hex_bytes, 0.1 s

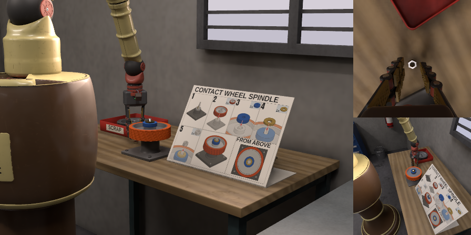R -170 468 1912, 0 100 0, 96 0 30, 34. Base. Camera 512, 0 21 98, 100 0 0

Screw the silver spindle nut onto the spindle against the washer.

7FB80584A8017FF7E4BE5800800800
